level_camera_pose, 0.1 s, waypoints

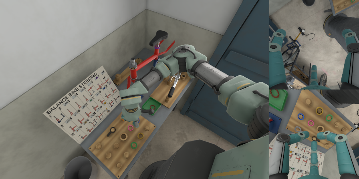R -32 691 277, 0 100 0, -56 -1 -83, 21, tips 0 -22 143, 14 8 142, -14 8 142. L -306 304 -158, 0 100 0, 57 0 82, 142, tips 0 82 147, 71 -41 147, -71 -41 147. Base. Camera 897, -3 82 57, 100 3 0
R492673319500600500444499417021t500500500i500500500m500500500 L423576211500600500557500582142t500500500i500500500m500500500 B500500500

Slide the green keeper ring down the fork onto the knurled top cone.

R492687310500600499461499408048t500491504i514508505m486508505 L424576211500600500557500582142 B499500500
